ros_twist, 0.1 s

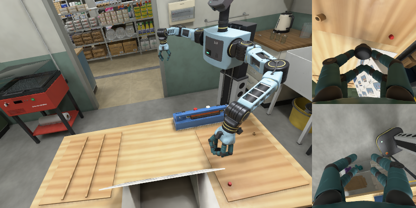R 363 -339 237, 0 0 -100, -87 50 0, 30, tips 19 -23 131, 19 23 131, -19 24 131, -19 -24 131. L 517 595 125, 34 0 -94, 0 100 0, 32, tips 18 22 130, 19 -26 132, -19 -5 125, -19 5 125. Base. Camera 851 947 770, -20 -78 -60, -93 35 -14

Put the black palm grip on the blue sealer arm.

right_twist: {linear: {x: 0.000, y: 0.000, z: 0.000}, angular: {x: 0.00, y: 0.00, z: 0.00}}
right_gripper: {position: 0.030}
right_thumb: {thumb_x: 0.000, thumb_y: 0.000, thumb_z: 0.000}
right_index: {index_x: 0.000, index_y: 0.000, index_z: 0.000}
right_middle: {middle_x: 0.000, middle_y: 0.000, middle_z: 0.000}
right_ring: {ring_x: 0.000, ring_y: 0.000, ring_z: 0.000}
left_twist: {linear: {x: 0.000, y: 0.000, z: 0.000}, angular: {x: 0.00, y: 0.00, z: 0.00}}
left_gripper: {position: 0.017}
left_thumb: {thumb_x: 0.000, thumb_y: 0.000, thumb_z: 0.000}
left_index: {index_x: 0.000, index_y: 0.000, index_z: 0.000}
left_middle: {middle_x: 0.000, middle_y: 0.000, middle_z: 0.000}
left_ring: {ring_x: 0.000, ring_y: 0.000, ring_z: 0.000}
cmd_vel: {linear: {x: 0.000, y: 0.000}, angular: {z: 0.00}}
